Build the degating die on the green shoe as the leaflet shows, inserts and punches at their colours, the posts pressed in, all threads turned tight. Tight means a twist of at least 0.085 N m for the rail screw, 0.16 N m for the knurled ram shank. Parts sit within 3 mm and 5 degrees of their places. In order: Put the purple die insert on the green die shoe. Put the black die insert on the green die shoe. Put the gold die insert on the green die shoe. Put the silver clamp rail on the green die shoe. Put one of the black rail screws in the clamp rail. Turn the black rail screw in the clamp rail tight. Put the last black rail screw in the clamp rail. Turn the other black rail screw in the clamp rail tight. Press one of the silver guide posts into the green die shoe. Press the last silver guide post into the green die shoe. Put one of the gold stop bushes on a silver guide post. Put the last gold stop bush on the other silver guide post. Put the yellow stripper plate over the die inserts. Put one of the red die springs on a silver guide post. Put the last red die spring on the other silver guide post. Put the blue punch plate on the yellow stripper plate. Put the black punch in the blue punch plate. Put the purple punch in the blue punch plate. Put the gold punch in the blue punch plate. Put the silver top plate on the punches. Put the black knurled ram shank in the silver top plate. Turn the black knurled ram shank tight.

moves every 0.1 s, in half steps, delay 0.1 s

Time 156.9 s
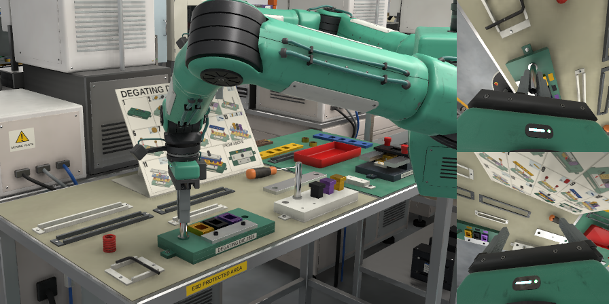C516 R489576631500600500529500596110e572528671 L478617525501600500477500597015e499520445

L502522498
L502526498
L502528500
hold
hold
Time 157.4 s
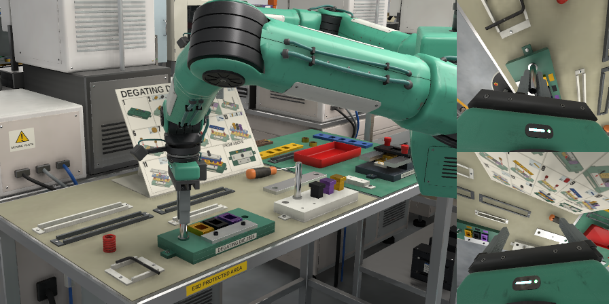C516 R489576631500600500529500596110e572528671 L478617525500600501477500597015e499521445

L502516500
L502506498500500500510
L502504498500500500509
hold
hold
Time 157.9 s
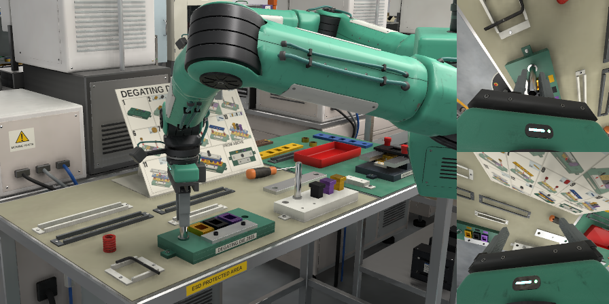C516 R488576631501600500529500596110e572528671 L477618525501600500477500597024e499521444

L506492498
L504476500
L500456500
L500438500
L506430504500498500506e512468495
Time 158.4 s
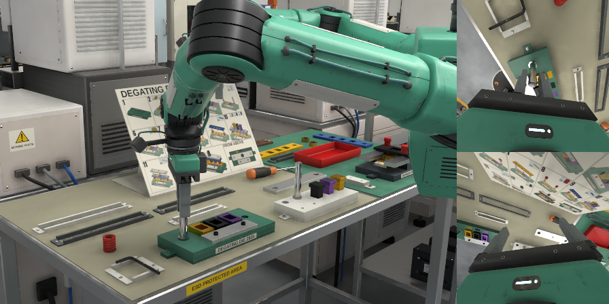C516 R489576631500600500529500596110e572528671 L478612525500600501477500597024e500519443

L523430519e509466510
L544438539500496500500e506464528
L564460562500492500500e499468550
L581480577500490498500e492476571
L589492587500490498500e491480583
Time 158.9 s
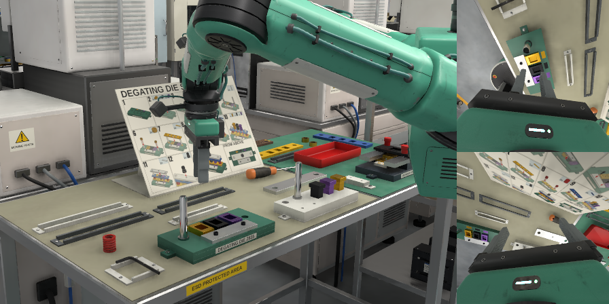C516 R489576631500600500529500596110e572528671 L489597535500600500473500596030e503509447

L593496589500490500500e493482593
L593498589500490500500e498484598
L595498589502488500500e502486602
L595498589502488500500e508490604
L593498589502490500500e514492607
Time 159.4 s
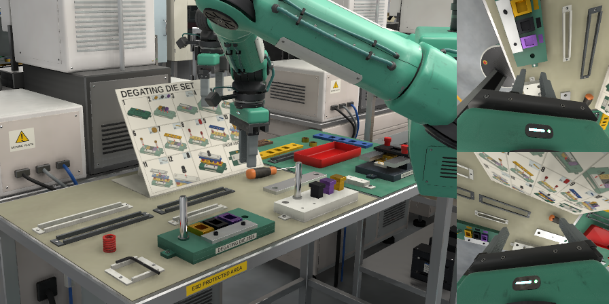C516 R489576631500600500529500596110e572528671 L514596559501600500463500593030e502503473

L593498589502490500500e520494607
L591498587500490500500e526496607
L587504581500490500500e528504603
L576510572502490500500e527508587
L553518547e520514563
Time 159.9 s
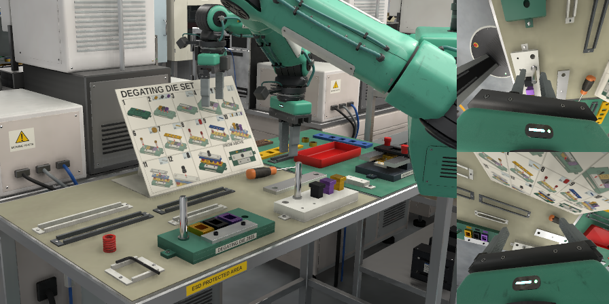C516 R489576631500600500529500596110e572528671 L538597583500600500454501589030e509500502

L527524520e508518536
L510518505e499514514
Le498508504
hold
hold
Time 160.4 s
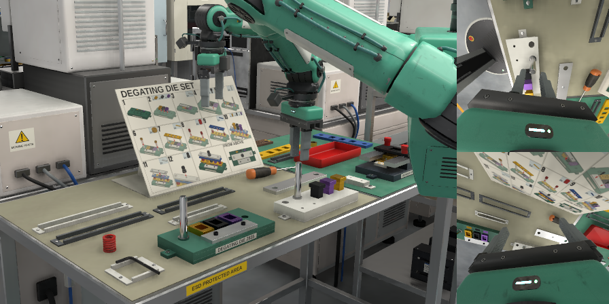C516 R489576631500600500529500596110e572528671 L544601588501600500453500588030e513503511

hold
hold
L500498496500498500500
hold
L500498496
hold
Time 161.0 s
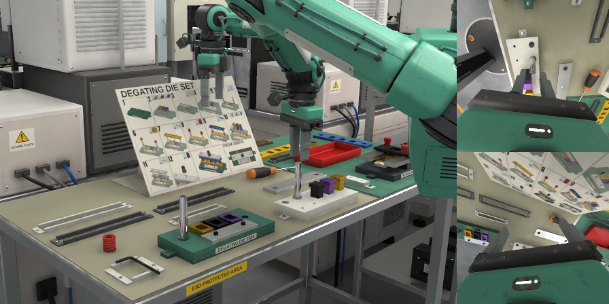C516 R489576631500600500529500596110e572528671 L544601588501600500452500588030e513502511

hold
hold
L502514498
L502530498
L502540498
L502542498
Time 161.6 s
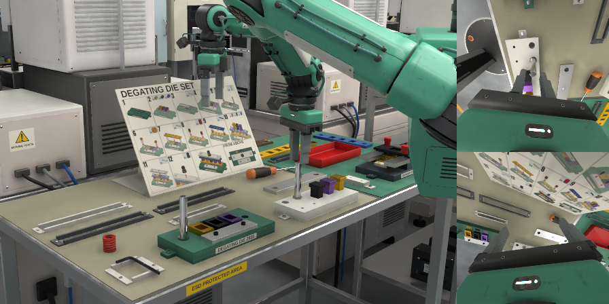C516 R489576631500600500529500596110e572528671 L544605587501600500452500588030e512504512

L502542498
L502540498
L502532498
L502522498
L502512498
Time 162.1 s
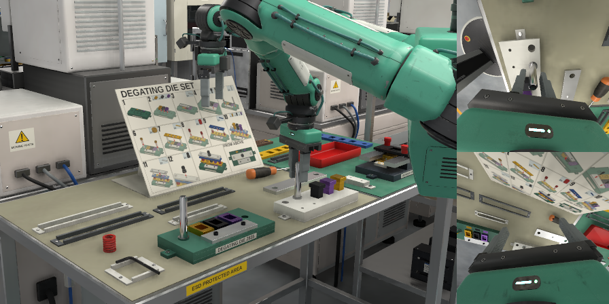C516 R489576631500600500529500596110e572528671 L544616588501600500452500588030e511510516

hold
hold
hold
L502498496500502500470
hold
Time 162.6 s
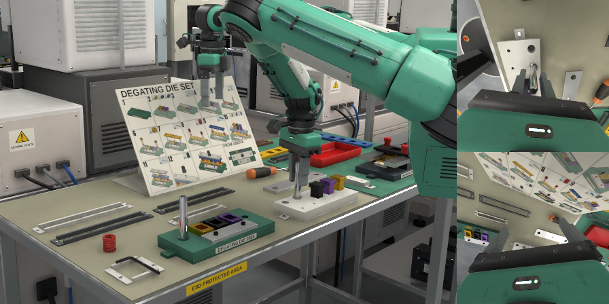C516 R489576631500600500529500596110e572528671 L544617588501600500452500588029e511511517

hold
hold
L500488498
L500472498e502486492
L496458492500504500500e499478482
L489450485500510500500e492478468
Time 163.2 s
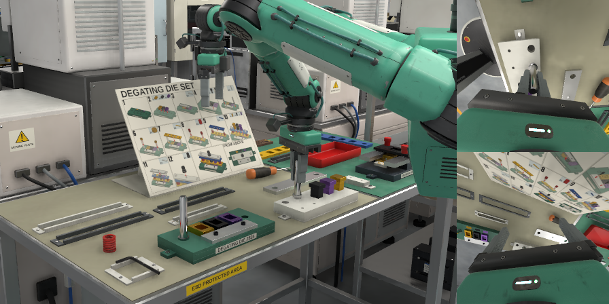C516 R489576631500600500529500596110e572528671 L544615588501600500453500588015e511510516

L478452475500520500500e485486457
L466460464500532500500e479492445
L453472453500542500500e472502434
L445482443500550500500e468510426
L442492437500556500500e467518422
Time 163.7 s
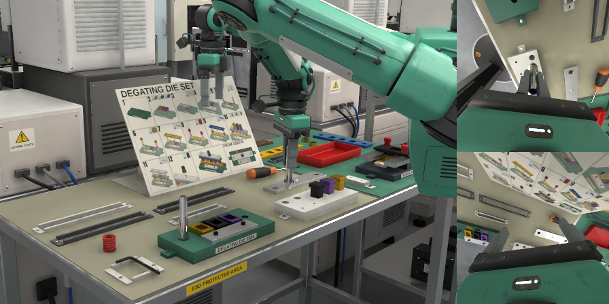C516 R489576631500600500529500596110e572528671 L536604580501600500475500597015e507506503

L438496436500560500500e471520420
L436500436500560500500e475524419
L438500436500558500500e479524421
L442504439500554500500e484524429
L449512447500548502500
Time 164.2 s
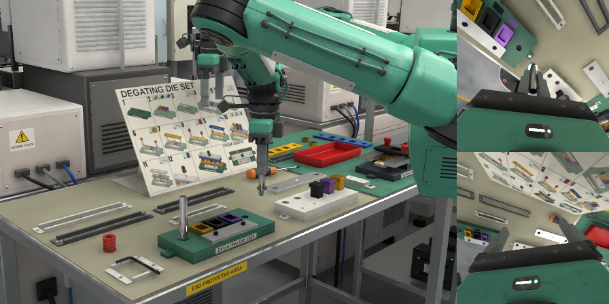C516 R489576631500600500529500596110e572528671 L518604564501600501528499596015e500510481

L464520462500534502500
L485526481500516500500
L500524496
L502516500
L502506500500500502500
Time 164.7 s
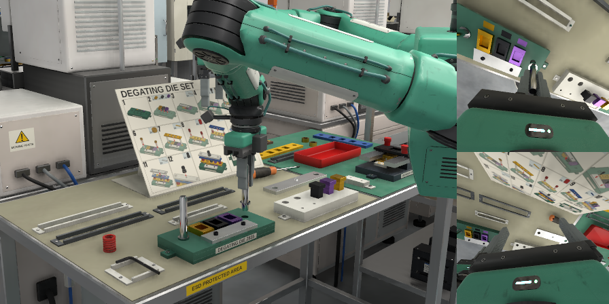C516 R489576631500600500529500596110e572528671 L510610556501600501552499585015e497516472

hold
hold
hold
L502500498
L502504496
L504506496
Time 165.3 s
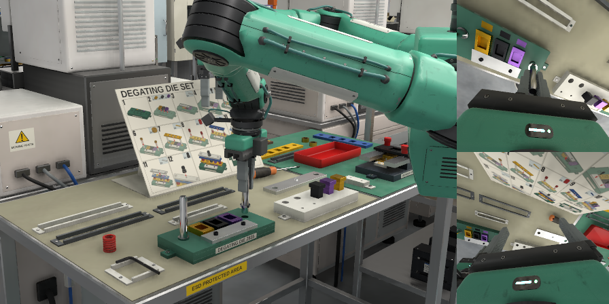C516 R489576631500600500529500596110e572528671 L510611556501600501552499585015e497517472

L504506496
L504508498
L502508498
L502508498
L502508498
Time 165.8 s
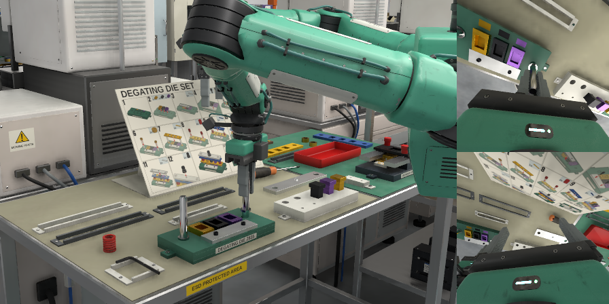C516 R489576631500600500529500596110e572528671 L511614556501600501552499585015e497518473

L502508498
L502508498
L502508498
L502506498
L504504498
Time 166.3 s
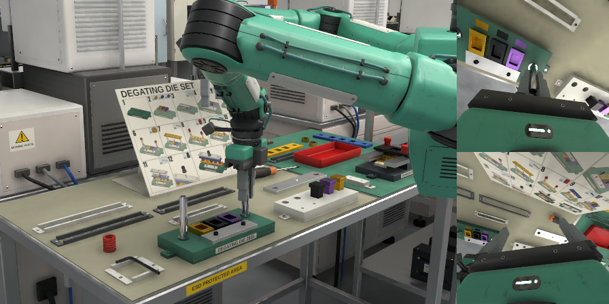C516 R489576631500600500529500596110e572528671 L510617556500600501552499585015e496520473

hold
L502498498
hold
hold
hold
